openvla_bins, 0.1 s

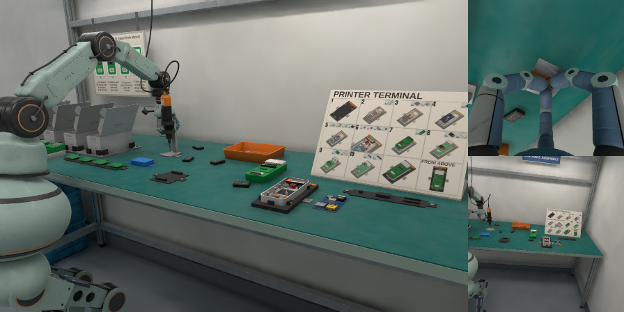R -305 -100 1679, 9 94 34, 53 -33 78, 9, tips 0 -8 132, 13 7 132, -13 7 132. Base. Camera 1172, -4 -97 -25

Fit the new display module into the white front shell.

128 125 127 128 128 128 0 128 128 128 128 128 128 128 128 128 128 128 128
